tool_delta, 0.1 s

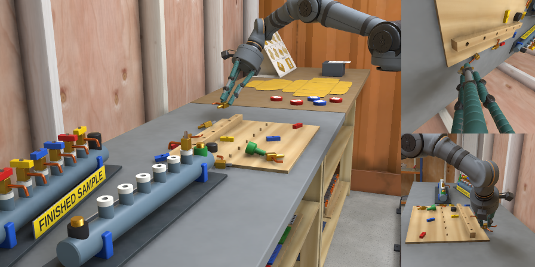R 80 315 1577, -48 76 -44, 34 -29 -89, 21. Base. Camera 397, -1 27 96, 100 2 0

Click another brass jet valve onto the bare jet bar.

R495518495506509497479
